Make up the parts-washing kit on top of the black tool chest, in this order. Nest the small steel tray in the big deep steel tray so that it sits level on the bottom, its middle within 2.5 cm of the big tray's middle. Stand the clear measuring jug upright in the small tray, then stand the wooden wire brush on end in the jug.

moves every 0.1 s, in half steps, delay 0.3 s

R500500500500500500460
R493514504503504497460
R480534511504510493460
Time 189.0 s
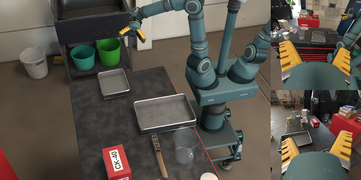C545 R486762603485516402403480511087e569725628 L670757545403515482483505598087e702729635

R471548517508518486500
R468554518512526480460
R468554520514530479476
R469552521516530479500
R470554519517530478500
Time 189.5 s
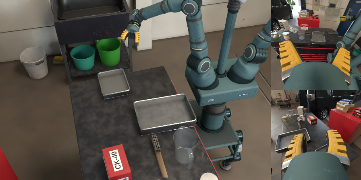C545 R481772607475524406403489523049e565726625 L670757545403516483483505598087e702729635

R468554518515530477500
R468554520514530479500
R470554519514528479500
R470552519514528479500
R470554519515530477500
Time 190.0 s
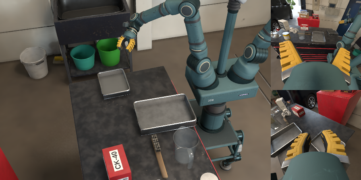C545 R472786612458542420412503548029e561726621 L670757545403515482483505598087e702729635

R470554519515530477500
R470552519516530479500
R470554519516530479500
R470556519515530477500
R470554519515530477500
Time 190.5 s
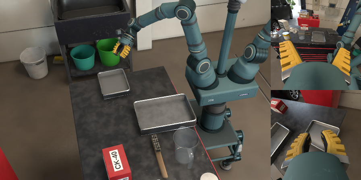C545 R464801617450561439430512570029e555728617 L670757545403515482483505598087e702729635

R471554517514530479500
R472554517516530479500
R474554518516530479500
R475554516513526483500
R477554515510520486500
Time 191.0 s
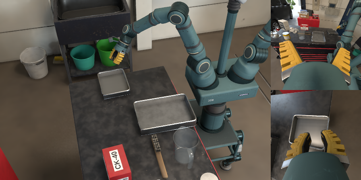C545 R455817622451580465457513590029e545731611 L670757545403515482483505598087e702729635

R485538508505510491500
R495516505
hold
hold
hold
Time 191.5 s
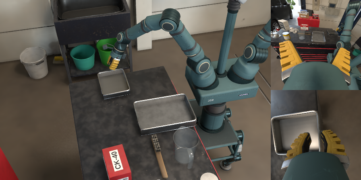C545 R451826625455586476470511595029e536736606 L670757545403516482483505598087e702729635

R497498497
R491486494500502500500
R485474488
R470482475
R456500463502500501500
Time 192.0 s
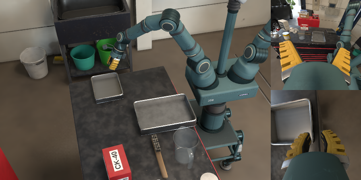C545 R451825624455586476470511595029e536736607 L670757545403515482483505598087e702729635

R461520467
R476526481500502500500
R491518494
hold
hold
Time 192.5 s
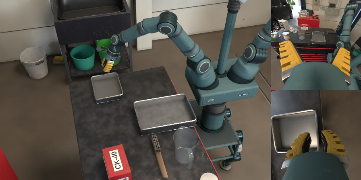C545 R442826617455586477471510595029e531740603 L670757545403516483483505598087e702729635

hold
R496522501
R492544500
R490552499
R490546497
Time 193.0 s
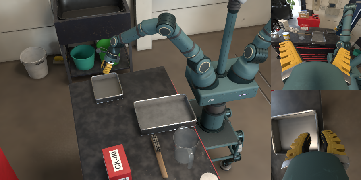C545 R442828617455586477471511595029e530741602 L670757545403515482483505598087e702729635

R494536498
R496526499
R498516499
hold
hold
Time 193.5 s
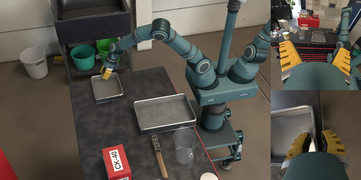C545 R440840617455586477471511595029e523747600 L670757545403515482483505598087e702729635

R500498500500500500470
hold
R500500500
hold
hold
hold
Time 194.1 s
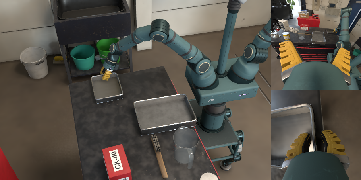C545 R440840617455586477471511595029e523747600 L670757545403515482483505598087e702729635

hold
hold
hold
hold
R498492499488492499500
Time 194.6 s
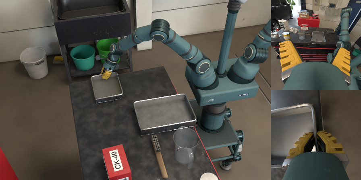C545 R440840617455586477471510595001e523747600 L670757545403515482483505598087e702729635

R498480499474484495500
R498468501471482494500
R503458497475482493500
R518444478485478496500
R532434459494474500500
R544436446499468504500
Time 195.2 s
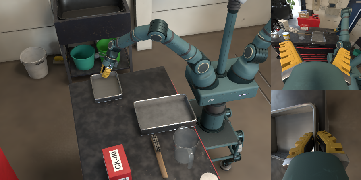C545 R439836617461583459462526589002e520749603 L670757545403516483483505598087e702729635

R550450437499464502500
R551464433499462502500
R552472431499462502500
R554476430499462502500
R554478430500464500500
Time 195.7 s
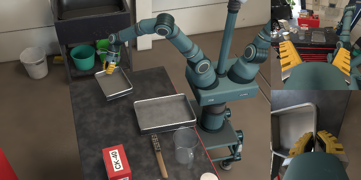C545 R449821604474581448439528574002e532739605 L670757545403515482483505598087e702729635

R554482430502464501500
R554484430501464502500
R554486430499462502500
R557486427500462500500
R557488428500462500500
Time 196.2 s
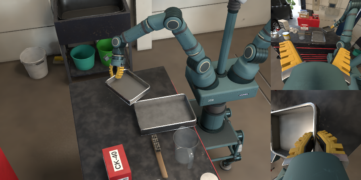C545 R464816585491582444416524549002e542733607 L670757545403515482483505598087e702729635

R554492430500464500500
R554494430500464500500
R557494428502462501500
R557494428501462502500
R555496428501464502500
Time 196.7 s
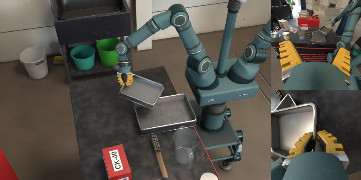C545 R480813564510583445403521514002e547731608 L670757545403515482483505598087e702729635

R555500428502464501500
R554502430502464501500
R554506430500464500500
R553508434501468498500
R544514446501478498500
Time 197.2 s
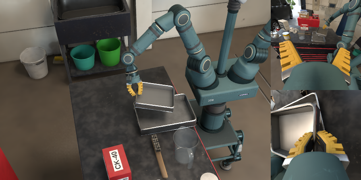C545 R494813546524585453403518483002e547731606 L670757545403515482483505598087e702729635

R530516460500488500500
R516510479
R505502495501500498500
hold
hold
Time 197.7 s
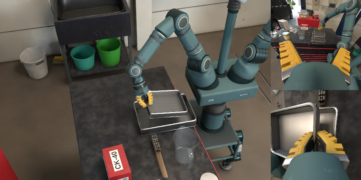C545 R505816532532585459409517463002e544733601 L670757545403516482483505598087e702729635

R497524503500500494500
R496550505500502492500
R497560503
R499556502
R501550502499502502500
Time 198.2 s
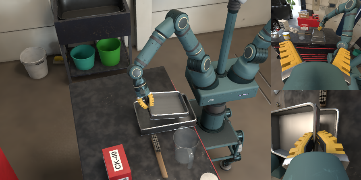C545 R505822532534584459409519464002e542734598 L670757545403515482483505598087e702729635

R499544502498508506500
R498538499497516512500
R496532499495520517500
R498524501495520519500
R498520501497516518510
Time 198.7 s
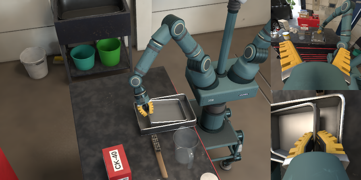C545 R505834532530585457407516468001e539737594 L670757545403516482483505598087e702729635

R500512500499510510508
R500504500499504504500
hold
hold
hold
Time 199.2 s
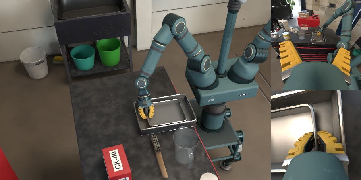C545 R504840532511586451402502481018e540736595 L670757545403515482483505598087e702729635

hold
hold
R499474502
R501444504
R512420495
R528416481498498501528
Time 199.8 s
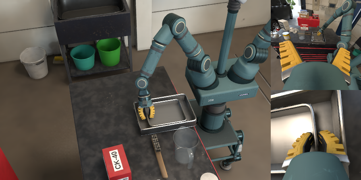C545 R504839532512586451402502481016e541735597 L670757545403516483483505598087e702729635

R547424459495496505500
R563438443493494504500
R572450435493494504500
R572458433493496504500
R575460429492496506500
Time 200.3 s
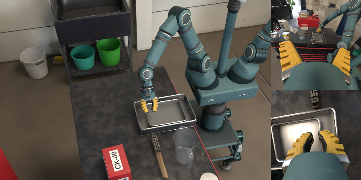C545 R512819526510585449402499479029e550730607 L670757545403515483483505598087e702729635

R575464429492494506500
R576468427493494504500
R576470427493496504500
R576474427493496504500
R578476426493494504500
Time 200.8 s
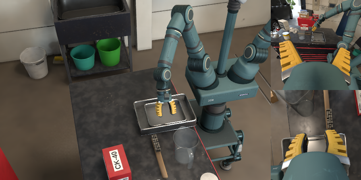C545 R534807506509582443404493474045e551729605 L670757545403515482483505598087e702729635

R578480426492494506500
R575484429492496506500
R559496444493498502500
R542506460
R522506479
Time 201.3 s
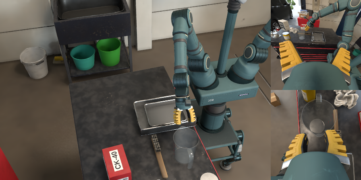C545 R554801486508579439406486470045e550731595 L670757545403515482483505598087e702729635

hold
hold
hold
hold
hold
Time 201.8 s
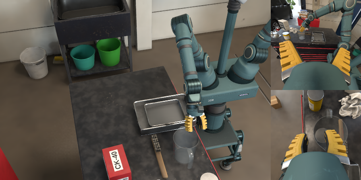C545 R560802481508578437406485470045e550733589 L670757545403515482483505598087e702729635

hold
R498500499
hold
hold
hold
R502522499499498502500
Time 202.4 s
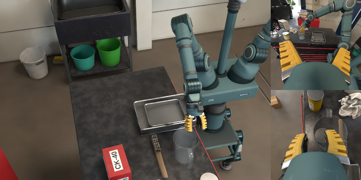C545 R560802481508577437406485470045e549733589 L670757545403515482483505598087e702729635

R505544495
R504554493
R502548492
R502538494
R503528497
R502514499
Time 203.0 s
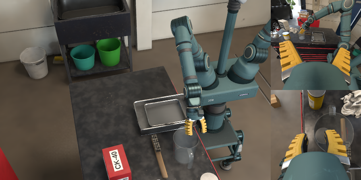C545 R560812479508577437406485469045e549735584 L670757545403515482483505598087e702729635

R500504500
hold
R499500502500500500460
R500500500500500500460
R500500500500500500460
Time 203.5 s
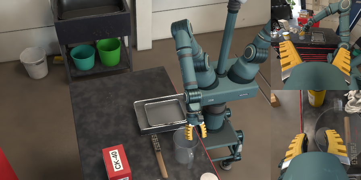C545 R561816479508577437406485469045e549736582 L670757545403515482483505598087e702729635

R500500500500500500460
R500500500500500500478
hold
hold
hold
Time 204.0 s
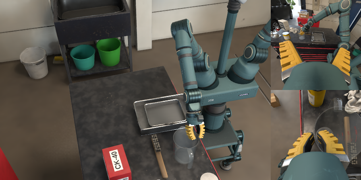C545 R561816479508577437406485469003e549736582 L670757545403515483483505598087e702729635

hold
hold
R498476499500502500500e512492509
R498456499498504499500e516486519
R501458504498504501500e513486520
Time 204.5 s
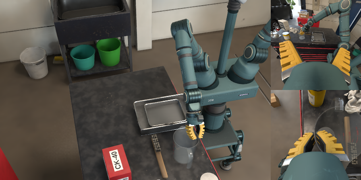C545 R561816479508578437406485469001e549736582 L670757545403515482483505598087e702729635

R496474507499506502500e512490516
R496484507500506500500e513492512
R496486507500508500500e517490513
R497484510499508502500e520490512
R497482512499508502500e519490514
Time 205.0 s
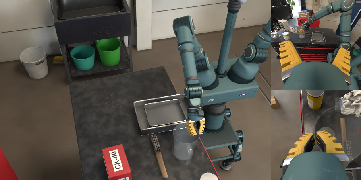C545 R560808480505577437405485473001e553733586 L670757545403515482483505598087e702729635

R497486510500508500500e520490512
R495488509500506500500e522490510
R495486509499506502500e522490510
R497488512499508502500e526490511
R496490514500510500500e530490512
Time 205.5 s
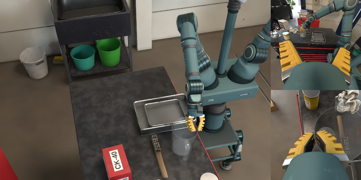C545 R559804482501577437403485480001e558730590 L670757545403515483483505598087e702729635

R494488515500510500500e531490515
R494488515499510502500e529490514
R494488515499510502500e527490514
R494488515500510500500e527492514
R494488515500510500500e529492514
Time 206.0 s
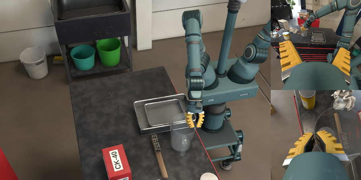C545 R558801486496577437402485488001e565727594 L670757545403515483483505598087e702729635

R491484525499516502500e544490520
R483478545499526502500e574488533
R479472561500534500500e597488541
R478472566500538500500e603496539
R475476568499538502500e605502533
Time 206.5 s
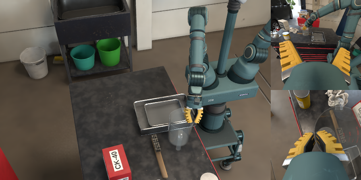C545 R556798491488577438401485500001e576725599 L670757545403516483483505598087e702729635

R473482569499538502500e607510527
R475488568500538500500e601518517
R475494570502540501500e599524509
R473500569501538502500e596530497
R473510569501538502500e595534487
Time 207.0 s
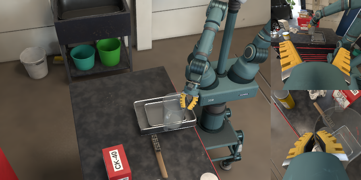C545 R549791511466577446408486537001e603726608 L670757545403515483483505598087e702729635

R479524561502534501500e577534476
R484534543502526501500e556530470
R489534524502514501500e535522472
R495518509502506501500e515510483
Re506502493
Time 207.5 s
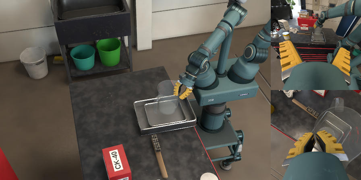C545 R543794527452577458423485562001e624733605 L670757545403515482483505598087e702729635

hold
hold
R500500500
R500502500
R502520501499496498500e485494502
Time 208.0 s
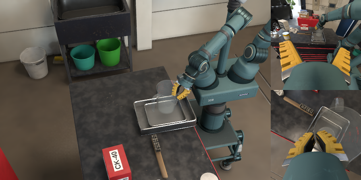C545 R542797529450577461426485565001e626734603 L670757545403515482483505598087e702729635

R502540501496490493500e468484504
R500550500498492493500e469486493
R500548500e482494483
R502542501e491500479
R502538501e493500479
R499530502e492500483
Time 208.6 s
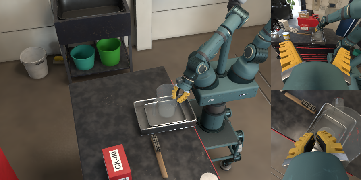C545 R542806529455578457422489562001e620732602 L669757546403516482483505598087e702729635

R499522502500500500515e493500488
R500512500e498500493
Re501500498
hold
hold
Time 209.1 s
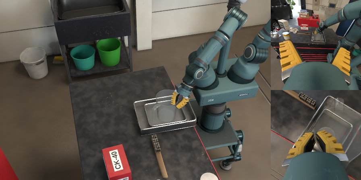C545 R542814529455578457423489562001e618732598 L670757545403516482483505598087e702729635

hold
hold
hold
R500476500e529514500
R500448500500498500500e549522503
R498426493501492498500
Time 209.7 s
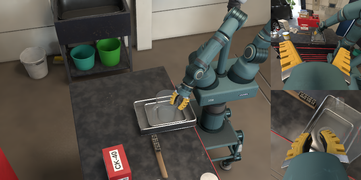C545 R542814529455578458422489562023e618732598 L670757545403516482483505598087e702729635

R490418485501486496527
R471436463503478497500
R458466443505470495500
R451500430506466493500
R449520428504466495500
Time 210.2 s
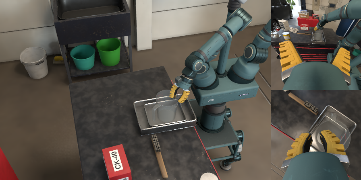C545 R540797525461580454416490554025e620733599 L670757546403515483483505598087e702729635

R452534433504466495500
R457542438504466495500e360492472
R465542447504470495500e373502478
R470536457503476497500e397508484
R477532465503478497500e409512483
